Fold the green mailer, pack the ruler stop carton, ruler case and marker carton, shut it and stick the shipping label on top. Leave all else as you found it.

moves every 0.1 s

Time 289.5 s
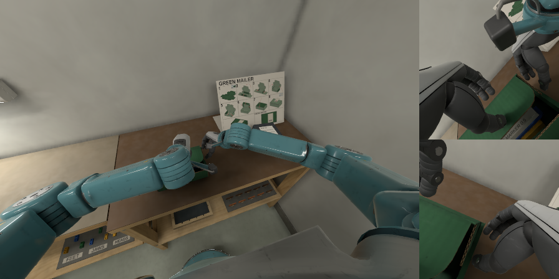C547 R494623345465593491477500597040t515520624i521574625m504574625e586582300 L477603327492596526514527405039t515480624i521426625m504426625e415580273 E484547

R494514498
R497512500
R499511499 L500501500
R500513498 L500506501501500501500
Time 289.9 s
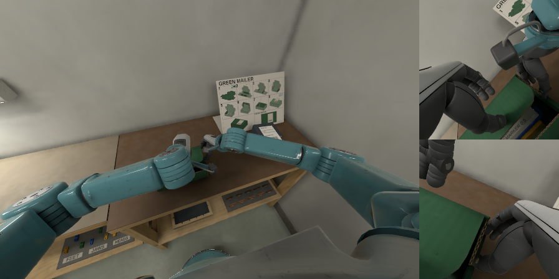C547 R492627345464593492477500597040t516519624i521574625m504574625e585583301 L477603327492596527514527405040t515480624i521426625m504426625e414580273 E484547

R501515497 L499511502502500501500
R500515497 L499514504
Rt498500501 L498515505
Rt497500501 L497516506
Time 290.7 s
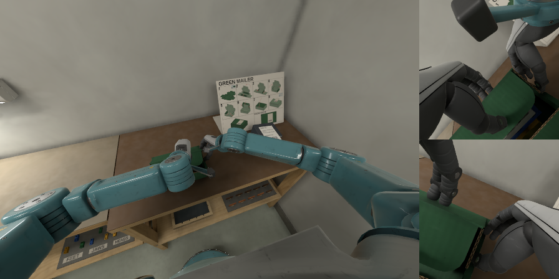C547 R493627345464593491476501597038t516521624i521574625m504574625e585583301 L475613331491595529514530405041t515482624i521426625m504427625e413582271 E484547

L496510511
L497512506
Rt496497501 L499515501
L500516498502500501500t500496500i500501500
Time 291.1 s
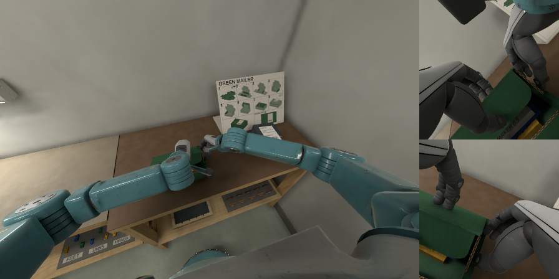C547 R493627345464593491476501597038t516521624i521574625m504574625e585583301 L475616333491595529514530406038t515480624i521427625m504427625e414584270 E484547

L501517497504500502500t500497500m500499500
Rt496497501 L501516496505500502500t500497500i500499500
Rt495497501 L500514496506500502500t500497499m500499500
Rt495496501 L500512497506500503500
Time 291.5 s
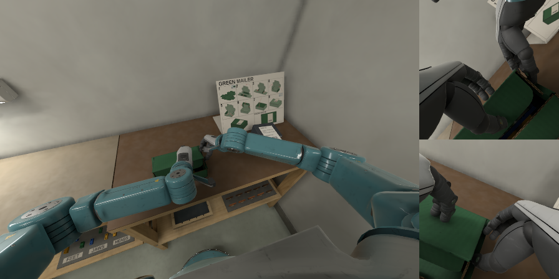C547 R493627345464593491476500597039t516521624i521574625m504574625e585583301 L476621331488592537513539409043t515484625i521425625m504425625e414587268 E484547

L500510497505500503500t500494499i500502500
Rt495496501 Lt500490499i500504500m500503500
L500504500
Rt495496501 Lm500504499
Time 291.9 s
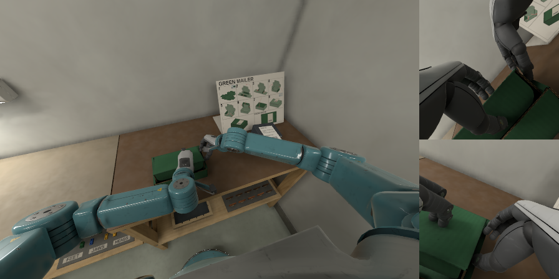C547 R493627345464593491476501597039t516520625i521574625m504574625e585583301 L476623330486590542512544411044t516483624i521424625m504424626e415589266 E484547

R500516498
L499503502t500492499i500506499
R500515498t495496500 L500503500
R502509498 L502503492496500499500e499499501
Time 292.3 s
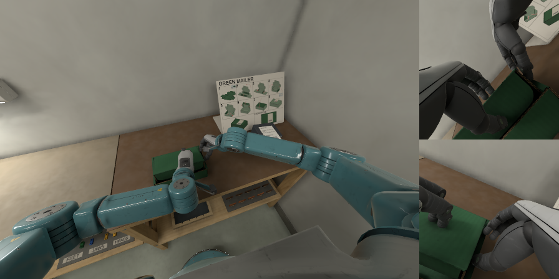C547 R493627345464593491476501597039t515520625i521574625m504574625e585583301 L476623330486590542512544411043t516482625i521424625m504424625e415589266 E484547

R504502498 L505503484492500497500
R508491499 L505503487490501497500t499494499
R513480500t496496500 L503503494489501497500t500495500i500504500
R522474501t502501500 L501503498489500496500t499504501i500499501m500499501
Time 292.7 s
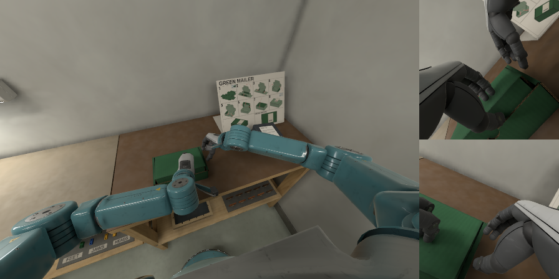C547 R496623345465593491477500597043t511517625i521574625m504574625e588581300 L478623324490595531513532406034t515476624i521427625m504427625e415589266 E484547

R526477500t504503499 L500503499489500496500
R517486499 L500503500493500498500
hold
hold
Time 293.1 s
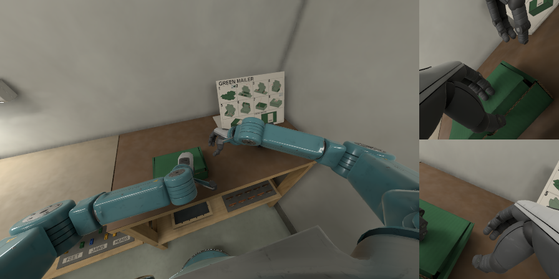C547 R503616344465593492477500597040t514520624i521574625m504574625e595576299 L478624324493597521514522403039t515480625i521425626m504426625e415588266 E484547

R500500500 L500500500
R500500500
hold
Lm499500500
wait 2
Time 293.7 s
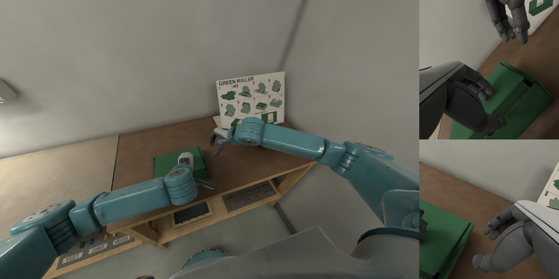C547 R503616344465593492477500597039t515520624i521574625m504574625e595576299 L478624323493597521514522403040t515480625i521425626m503426626e415588266 E484547

R501501500 L500502501497500499500
R502501501 L500503501493500498500m501500500
L500505501490500497500m501500500
L500505501490500496500
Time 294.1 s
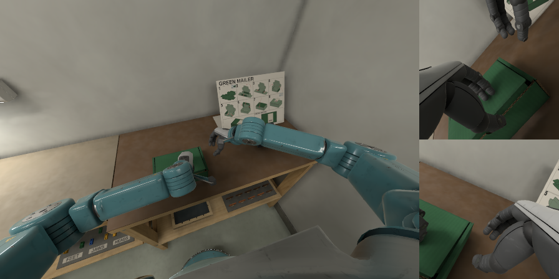C547 R503616344465593492477500597039t515520624i521574625m504574625e595576299 L478625324496599511514512402040t515480625i521425626m504426625e415588267 E484547

L500505501488500496500
L500506501486500496500i500501500
L500506501488500496500i500502499
L500506500492500497500
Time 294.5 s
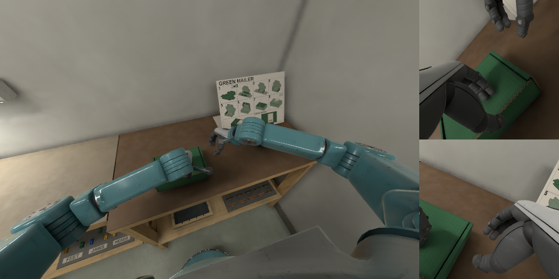C547 R503616344465593492477500597039t515520624i521574625m504574625e595576299 L478627323502600495515494401040t515480625i521425625m504426625e416587268 E484547

L500505500496500498500i500502499
hold
Li500502500
hold
Rt500498500i500502500m500501500 L500504498t500498500i500501501m500500501
R513499501505501499500m500502500 L500500498t500494500i500505501m500504501
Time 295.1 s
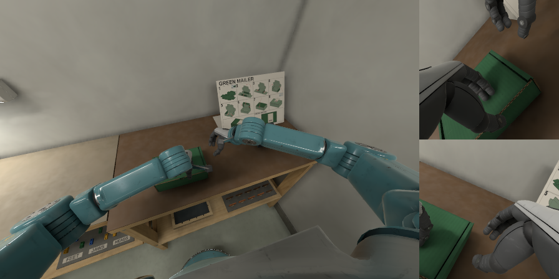C547 R503616344465593492477500597040t515519624i521574625m504574625e595576299 L478627324503600493515493401039t515480625i521426625m504426625e416587268 E484547

R531498503512503498500 L500493498i500510500
R542498503516504498500 L497487499498506501500t500494500i500506500m500505500
R544501502517504499500 L492483501498513501500t500495500i500505500m500506500e485485505
R544503503517504498500 L486486502497517501500t501495499i500503499m500503499
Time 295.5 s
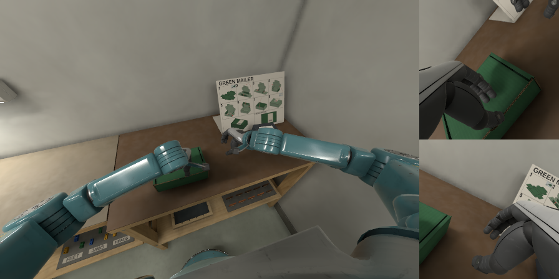C547 R519616346467594513482480596043t514518624i521576626m504576625e608573289 L476622323502600491506491401026t515473625i521433626m504432626e413584269 E484547

R544504504517504498500 L482489503497518500500t500499500i500501500m500501500
R544505504517504498500 L481491503497517500500i500501500m500501500
R544505503517504498500 L480493502497517501500t500501500m500502500
R544505503517504498500e518483479 L480495502496518501500
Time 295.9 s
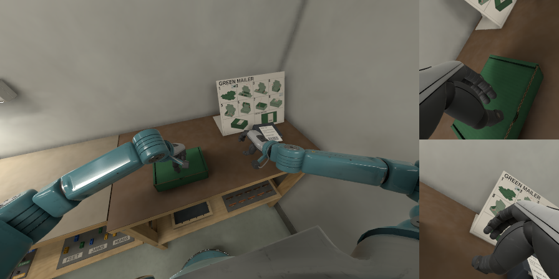C547 R538617348472588538486457589043t514518624i521576626m504576625e619567277 L469618324497599486480486403022t515472625i521435625m504434625e404578268 E484547

R543506504517504498500e514484483 L479496502496518501500
R543507504517504498500e510487486 L479495503497518500500
R544507504517504498500 L480496502497518500500
R544507504517504498500 L480496502497517500500
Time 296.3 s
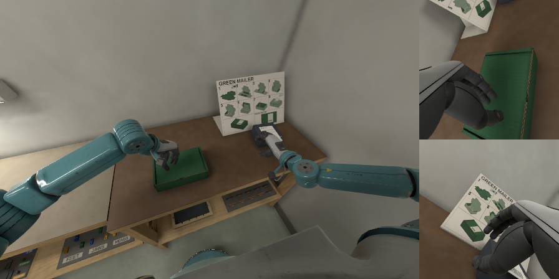C547 R558620351477577560489437577043t514518624i521576626m504576625e624561271 L460617325493598483455481413021t515472624i521435625m504435625e397574266 E484547

R543508505517504498500 L479497502497517501500
R543509505517504498500 L479497503497518501500
R542510504517504498500 L479498502497518501500
R533510502514503498500 L480498502497518500500
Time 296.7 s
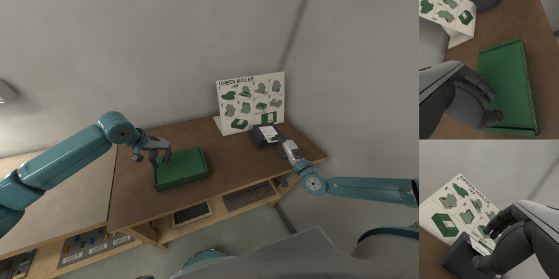C547 R576623353483560578491420559043t514518624i521576626m504576625e625563267 L451615326487597481434477428021t515472624i521435625m504435625e393570265 E484547

R520509501509503499500 L479499502497518501500
R510506501505502500500 L483500502498514501500
L489501501498509500500
R500501500 L495501500499505500500
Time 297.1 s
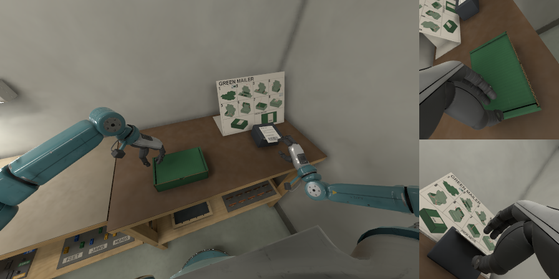C547 R582625353485553584491415552043t514518624i521576626m504576625e623567266 L443615327483597481421475444021t515472624i521435625m504435625e392568265 E484547

hold
hold
R497504516t501501500i500498500m500499500
R495508530t501505500i500495500m500496500 L500500500
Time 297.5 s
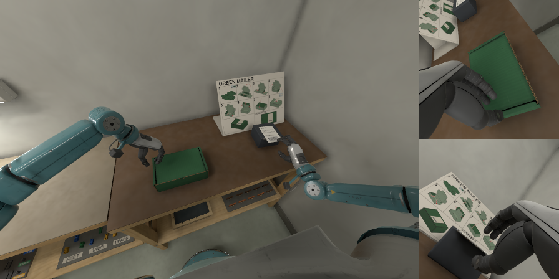C547 R582626356486553584491415552043t515518624i521576626m504576625e622569267 L443615327482597481420475446021t515472624i521435625m504435625e392568265 E484547

R495507531i500495500
R496503523i500495500m500496500
R498501512t500503500i500494500m500496500
R499500504t500503500i500495500m500496500
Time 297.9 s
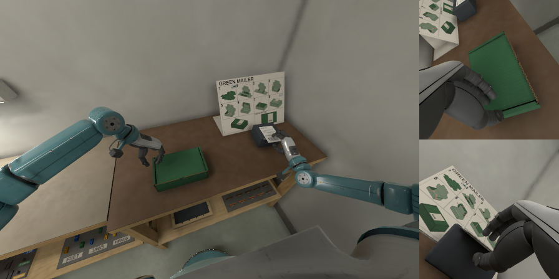C547 R580628366486553584491415552033t516523624i521569626m504571625e618575270 L443615327482597481420475446021t515472624i521435625m504435625e392568265 E484547

Rt500503500i500494500m500496500
Rt500503500i500494500m500496500
Rt500503500i500494500m500496500
Rt500504500i500494500m500496500
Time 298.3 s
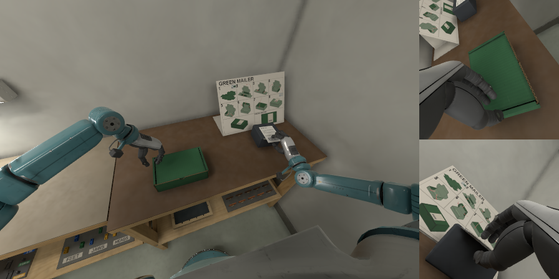C547 R580628366486553584491415552023t516526624i521562626m504566625e618575270 L443615327482597481420475446021t515472624i521435625m504435625e392568265 E484547

Ri500494500m500496500
Rt499504500i500494500m500496500
Rt499504500i500494499m500496500
Rt500504500i500494499m500496500
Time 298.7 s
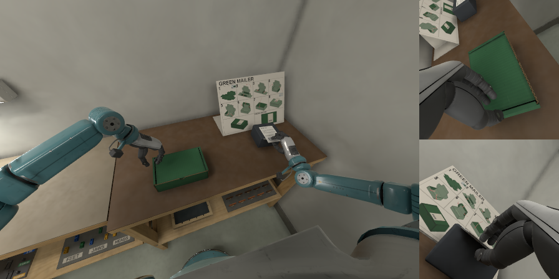C547 R580628366486553584491415552014t515530624i521556626m504562625e618575270 L443615327482597481420475445021t515472624i521435625m504435625e392568265 E484547

Rt500504500i500499499m500496500
Rt500504500m500496500
Rt500504500m500495500
Rt500504500m500495500
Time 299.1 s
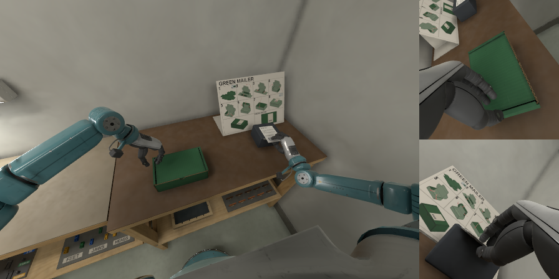C547 R580628366486553584491415552007t515535624i521556625m504557625e618575270 L443615327482597481420475445021t515472624i521435625m504435625e392568265 E484547

Rt500504500i499500500m500495500
Rt500504500i500501500m500501500
Rt500505500m500501499
Rt500506500
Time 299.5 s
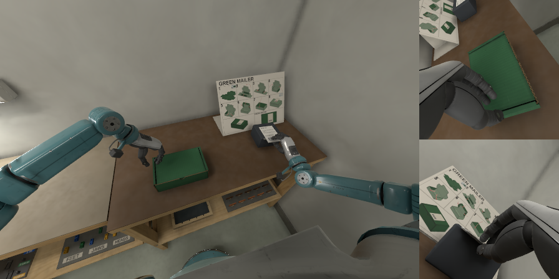C547 R580628366486553584491415552004t515538625i521557625m504557626e618575270 L443615327482597481420475445021t515472624i521435625m504435625e392568265 E484547

R500499501t500503500m500499499
R500495502t501507497i499495498m500495498
R500489503t501513494i499490496m500493497
R500483503t502518492i499488495m500492497
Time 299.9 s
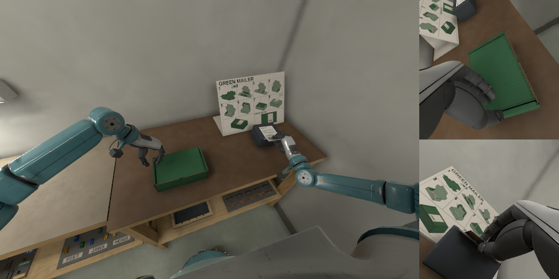C547 R580626366486553584491415552000t515542624i521555624m504555625e619573270 L443615327482597481420475446021t515472624i521435625m504435625e392568265 E484547

R499478503t502515493
R499475501t502514494
R500473499
R502471491
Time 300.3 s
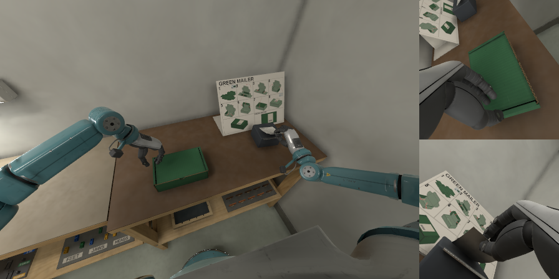C547 R580616367486553584491415552000t515544623i521554624m504554624e623566270 L443615327482597481420475446021t515472624i521435625m504435625e392568265 E484547

R504470482
R505474471
R506480468
R504490479
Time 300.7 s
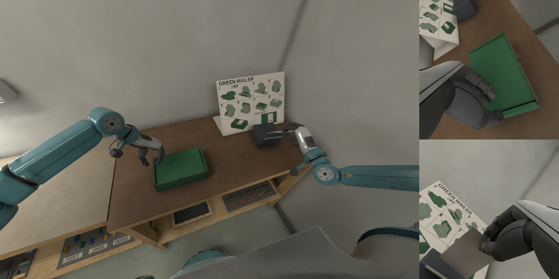C547 R582605356486553584491415552000t515544623i521554624m504554624e627549269 L443615327482597481420475445021t515472624i521435625m504435625e392568265 E484547

R501497493
hold
hold
R480497496
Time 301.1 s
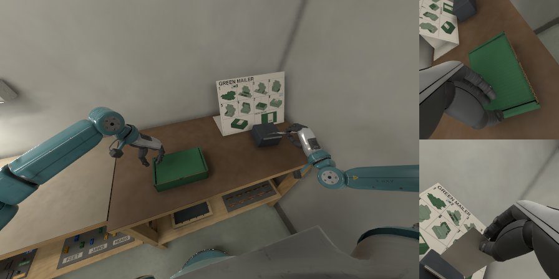C547 R582604354486553584491415552000t515544623i521554624m504554624e627547269 L443615327482597481420475446021t515472624i521435625m504435625e392568265 E484547

R460494492500499500500
R451494490500498500500
R451496490500497500500t501513495
R451498490e491534502
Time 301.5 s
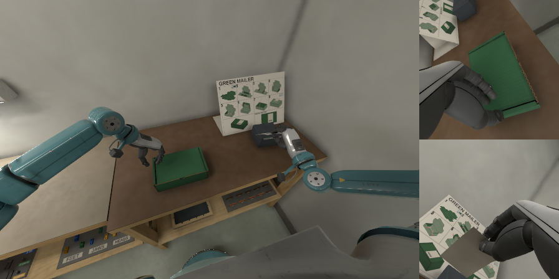C547 R563602350484553583490415552000t515544623i521554624m504554624e626557269 L443615327482597481420475446021t515472624i521435625m504435625e392568265 E484547

R451498491500498500500
R450498491500498500500
R451499490500497500500
R451499490
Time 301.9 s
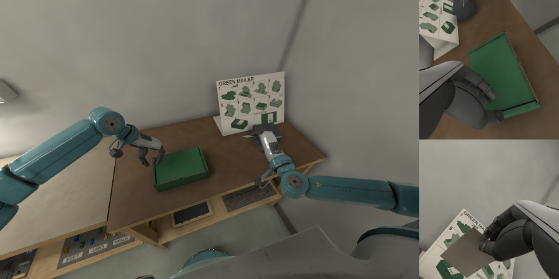C547 R542601346482553583489415552000t515544623i521554624m504554625e619574270 L443615327482597481420475446021t515472624i521435625m504435625e392568265 E484547

R451499490500498500500
R450499490500498500500e467538508
R450499490500497500500
R451499490
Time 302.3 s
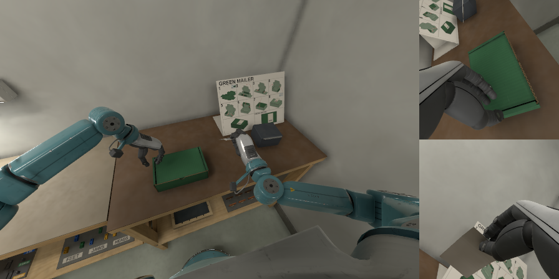C547 R520601342480553582487415552000t515544623i521554624m504554625e605591273 L443615327482597481420475446021t515472624i521435625m504435625e392568265 E484547

R451500490500498500500
R451500490500498500500e458526506
R451500490500497500500e457521507
R451500491e456518505
